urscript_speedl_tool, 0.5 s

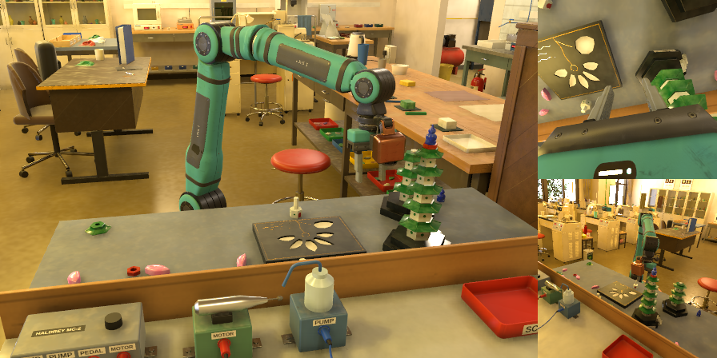R 256 441 1125, 3 99 -11, 98 -1 19, 50. Camera 619, 0 37 93, 100 0 0

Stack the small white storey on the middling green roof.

speedl(in_tool([-0.124, -0.228, 0.094, -0.13, -0.15, -0.72]), a=5)
rq_move(139)
